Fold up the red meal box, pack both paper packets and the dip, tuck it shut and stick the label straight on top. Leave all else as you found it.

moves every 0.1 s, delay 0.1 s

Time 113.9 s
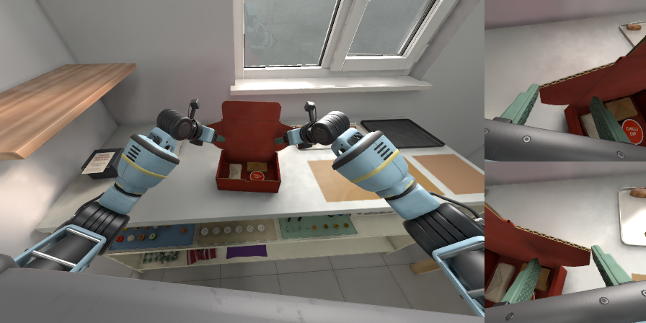C546 R540602380473570566593501537075e598582283 L472601383534569563588499453074e413596290 E505546

R494499490 L505499489
R494499487500501501500 L505499486499499499500
R493499486500503501489 L505499486500497499490
R493500487500506500500 L505499487500495500500
R492500487500507500481 L506499486500493500482
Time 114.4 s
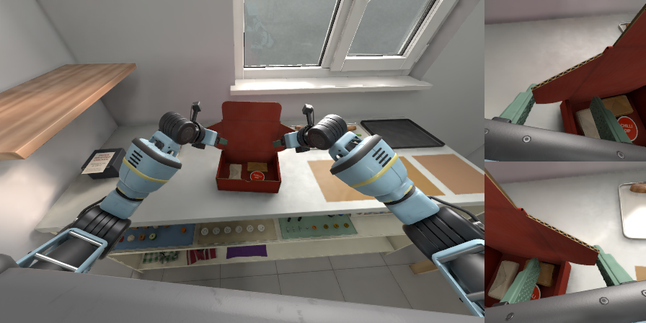C546 R539602375476570567594500533072e599584281 L473601378531570565590499457071e413598288 E505546

R492500489500510500500 L506500488500490500500
R491501490500513500484 L507501489500487500484
R491501491499515500500 L508501491499485500500
R490501493499517500481 L509501491499483500480
R491500496500518500500 L509500494500482500500
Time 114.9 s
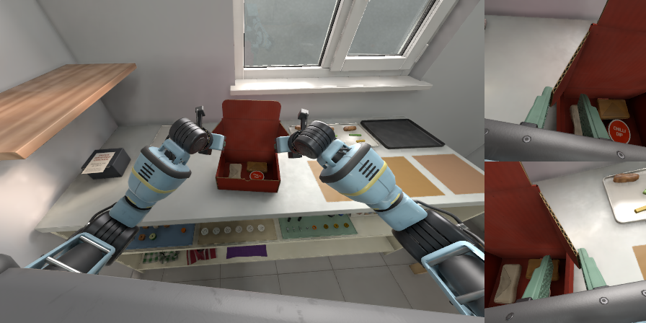C546 R535602370491570571599500513038e594587282 L476601372517570570597500476038e419602287 E505546

R492500498500516500476e479500509 L507500497500484500475
R494500499500512500500 L506500498500488500500
R496500499501507500500 L504501499501493500500
R500503497506504500500 L500503497506497500500
R501505494512502499500 L499505493512499499500
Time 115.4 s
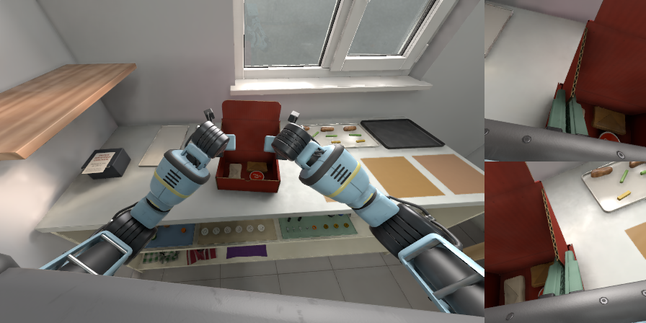C546 R531602368508569572599500489003e585588285 L479601370499569572600500501002e429603287 E505546

R501507492515501499500 L498507491515499499500
R501507493515501499500 L498507492515499499500e484514481
R502508493515501500500 L499507493515499499500
R502508493515501500500 L499507493516499499500
R502509494516501499500e507513485 L499508494516499499500
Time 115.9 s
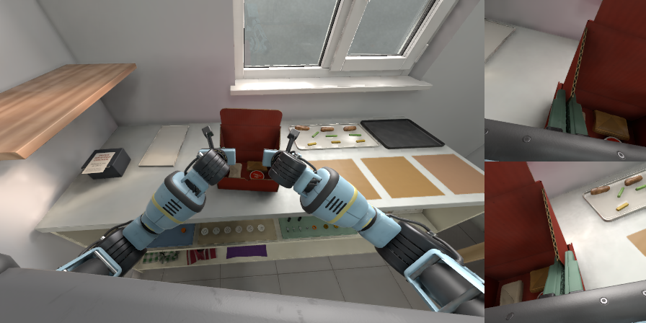C546 R531605365509549587599501489002e589596278 L479605367500549587600498501002e422610278 E505546

R501509494516501499500 L498508494516499499500
R502510495515501500500 L498508494515500500500
R502510495515502500500 L498509495515500500500
R502511496515502499500 L499510496515499499500
R502510496515501499522 L499509496514499499500
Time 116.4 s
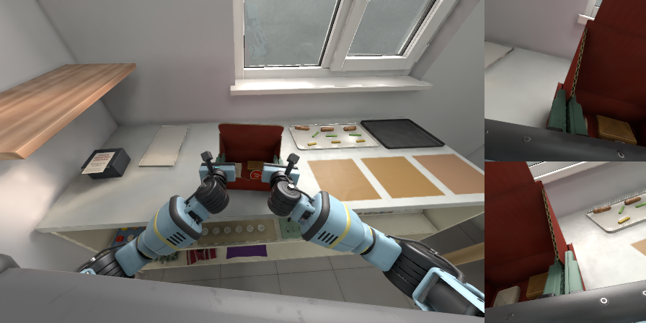C546 R530609361510523597599503489003e591603270 L479609363501522597600497500002e417616267 E505546

R502507497509499499500 L499505497509499499500
R501503496503498498500 L500502499
R499498486e508499496
R498497473500499499500e510501491 Le498498502
R499491464498498496500e514501488
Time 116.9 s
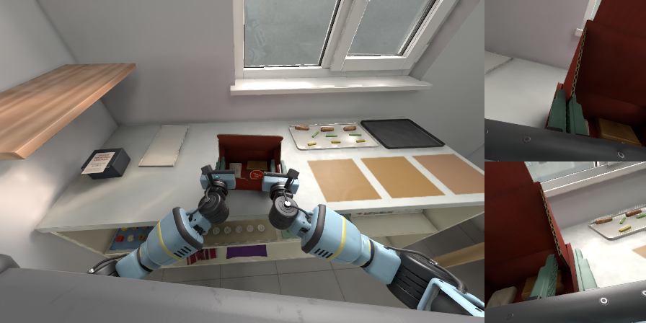C546 R531612358508509599600502492025e593605265 L479612362500509600600496500002e417619262 E505546

R500485462496496493500e518497489
R502479471495494489500e521489496
R504475480493492486500e523482503
R505473486492491485500e522477508
R505473487492491485500e520476510
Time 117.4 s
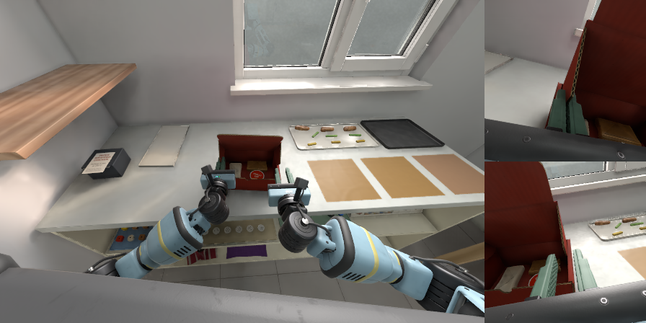C546 R531603341501516599599487501025e603602262 L479612362500509600600496500002e417618263 E505546

R503473489492492485500e516475512
R502474491492492485500e512475514
R500473493492491486500e508473516
R497474494492491486521e504473518
R494473497493492485500e499472521
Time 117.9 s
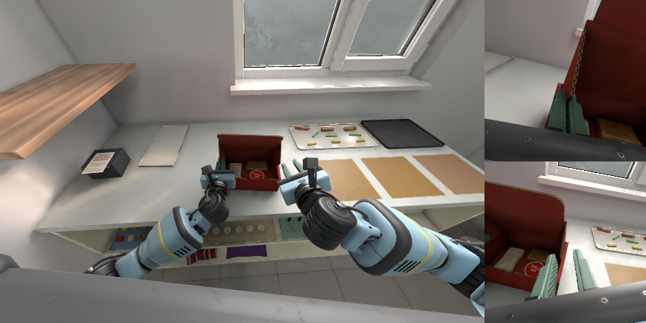C546 R533589336492532594590461521025e611588269 L479612362500509600600496500002e417618263 E505546

R492474499492492485500e495472523
R490474501492491485500e492471525
R489475503492491485500
R488474504492492486500
R486474505492492486500
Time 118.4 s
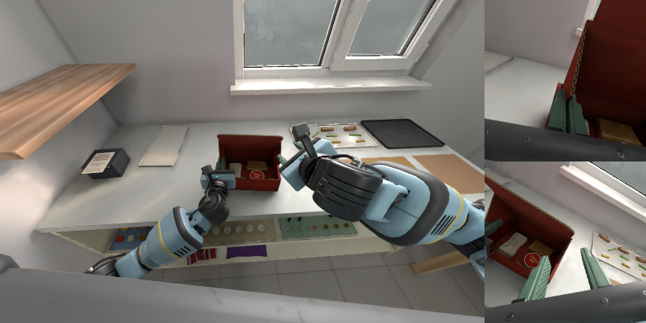C546 R529574335489547587571442541046e608572281 L479612362500509600600496500002e417618263 E505546

R485477507492491485500
R485480509492491485500
R486485512492492486500
R486490515492492486500
R485496519492491485500
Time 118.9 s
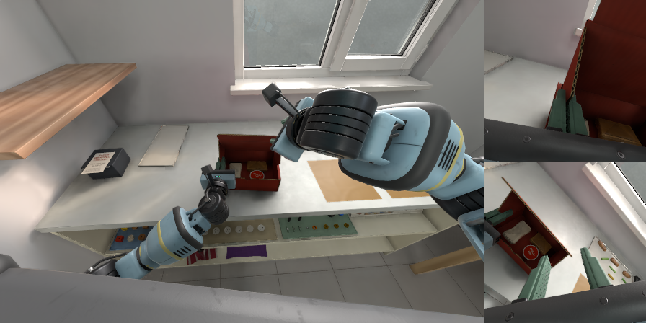C546 R521563340491563577546434559046e597557292 L479612362500509600600496500002e417618263 E505546

R486500522492491485500
R486504524492491486500
R486506524492492486500
R487506523493492487500
R489505520494493488500
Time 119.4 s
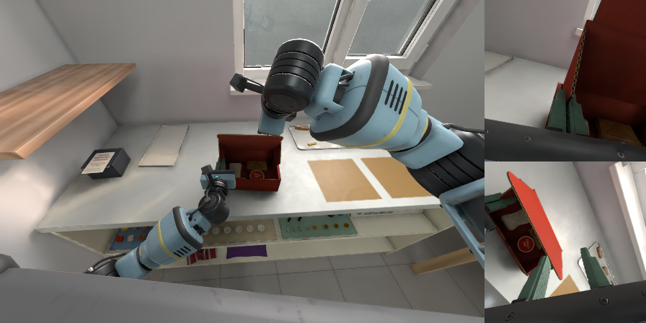C546 R514563352499576566517435575046e584547298 L479612362500509600600496500002e417618263 E505546

R494503512497496493500
hold
hold
hold
hold
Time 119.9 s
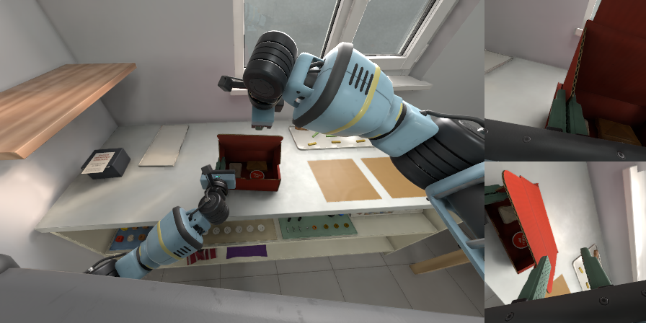C546 R511565358503579561504439579046e578545300 L479612362500509600600496500002e417618263 E505546

hold
R500509504
R500517508
R501519510
R501518507
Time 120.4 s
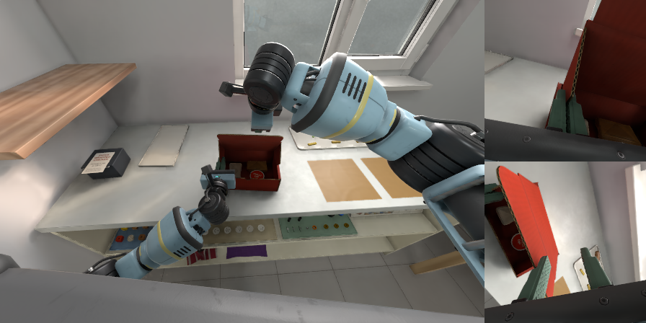C546 R511569360503579561504439579046e578547300 L479612362500509600600496500002e417618263 E505546

R500517496
R499516485498500500500e506506498
R499516482496500500500
R499519485495500500506
R499524490494500500500
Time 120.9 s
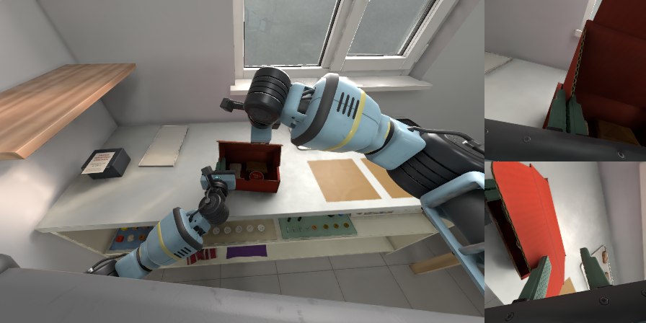C546 R511577356503580559504441580044e579551299 L479612362500508600600496500002e417618262 E505546

R500526495492500500509
R500527503491500501500
R501526508491499501500
R501524511491500500500
R502521512492500500490
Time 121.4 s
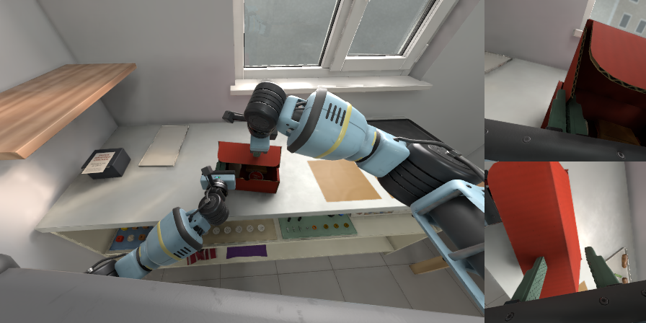C546 R510589356502588548505452588057e578556299 L479612362501508600600496500002e416618263 E505546

R502520512493500500500
R502518512494500500475
R501514511496500500500
R501512510499500500489
R501510508501500500500
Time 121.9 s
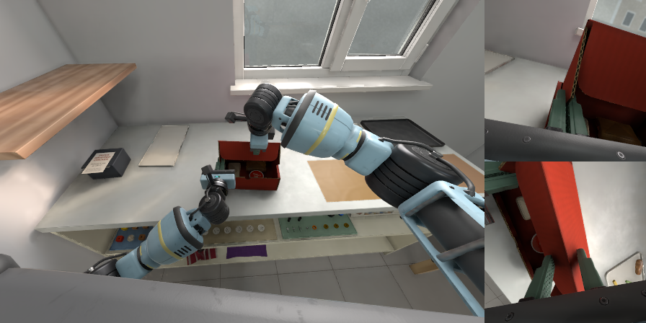C546 R511596362502592538505461592030e574558300 L478612363499510600600496501002e417618263 E505546

R501510506502500500500
hold
hold
R501505501500501500500
hold
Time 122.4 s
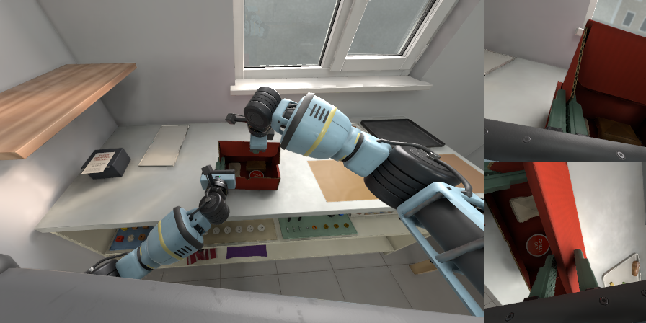C546 R511597364502591541504459591027e573559299 L478612363499510600600497501002e417618263 E505546

hold
R500502500499499500500 L501498499501501499522
R499501500 L501498497
R499500500 L500499488
L498500478500501500500
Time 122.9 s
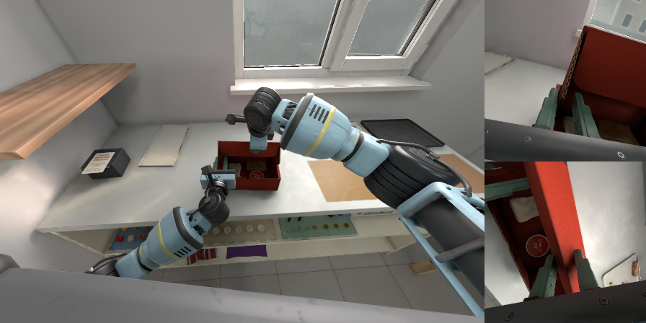C546 R511598364502591541504459591027e573559299 L479611362499509600600496501024e417618263 E505546

L495497471499501502500
L490496470498501504500e481500485
L482495477496502508500e471494491
R500501500501499500500 L473495485494503513500e464488497
R500504497506500500500 L469495489493504515500e462484500
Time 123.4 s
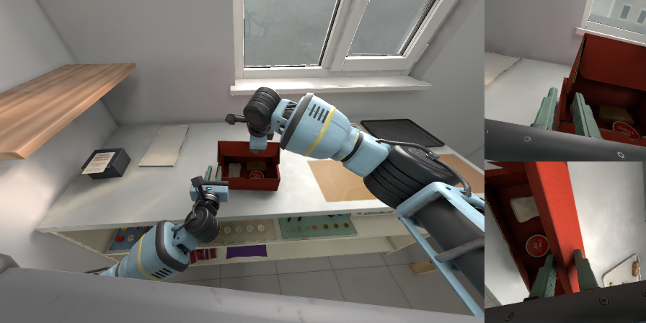C546 R510598364502591541504459591027e573559300 L473609348502514599600505498024e408619256 E505546

R500509493511500499500 L469494490493504515500e462481501
R500514490515500499500 L469493491493504514500e463478501
R500516490518500499500 L470494491493503514500e465476500
R500518490518501499500 L473495492494503513500
R501519491518501499500 L478496494495503510511
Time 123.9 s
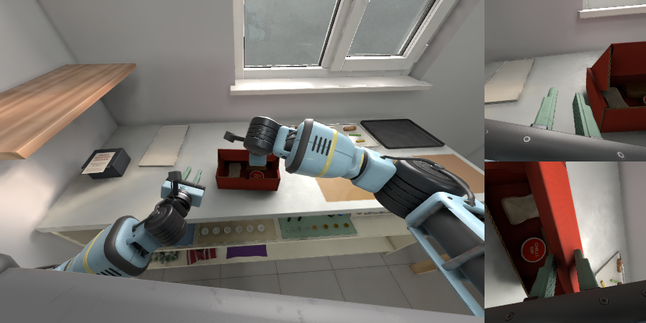C546 R510602360503578563503437578027e579564297 L456607342504527596594531488024e388608255 E505546

R501521493518500499500 L479499496497502508500
R501520494516500500508 L475501498499501509500
R501515492503500500500e503507497 L465503498500502512500
R500509489489500500508e500496502 L456503497500503515500
R499505489482500501500 L451504496499503516500
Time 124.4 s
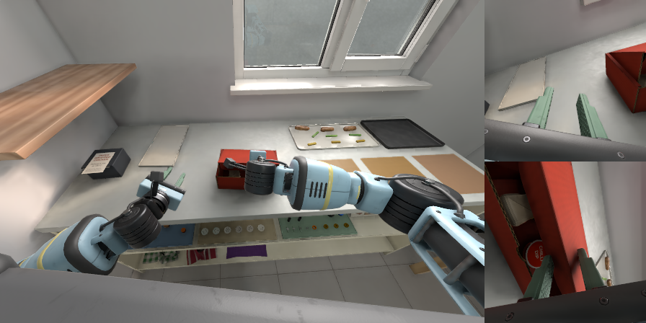C546 R510611355503564577502423564043e583572294 L440607340502532595586548482035e373596251 E505546

R499504491480500501503 L449505495499503518500
R499502493480500501500 L449505495500504518500
R499500495481500501497 L449504496500504518500
R499500496481499501500 L449505496499503518500
R500500497480499501500 L449505496499503518500
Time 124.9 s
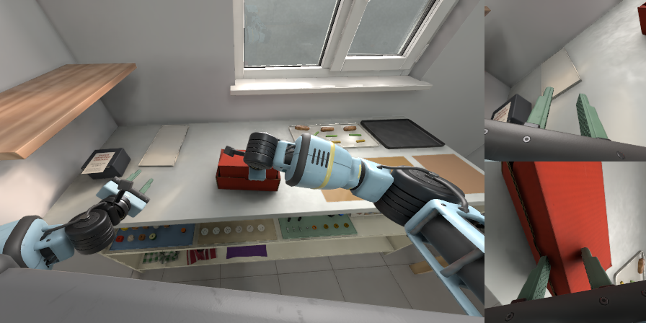C546 R510611351502587549503451587046e581568296 L412609337497533595564573477035e356568242 E505546

R500503497480500501500 L449505496499504518500
R500507496480500501500 L449505496499504518500
R500511497480500501500 L449506496499503518500
R500513497481500501500 L447506496499503518500
R500515498483500501500 L447506496499503518500e501477496
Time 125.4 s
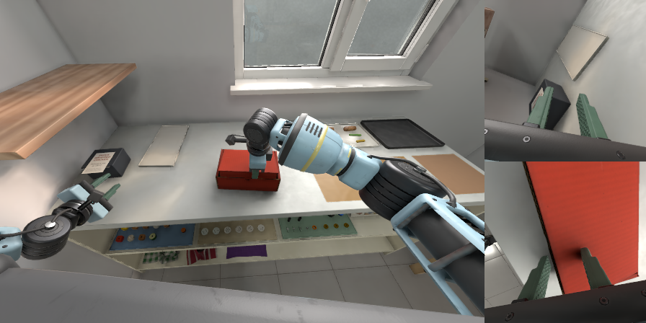C546 R510614349500599514503486599045e574566298 L384611334493532594535590472035e352542240 E505546

R500515500485500501500 L447505497499503518500e501484496
R500511500491500500503 L450506502499503516500e501492500
R500504501498500501503 L456507509499502514500
R504491505501500506500 L471507517500501509500
R508479510502500512472 L485506521500500504500
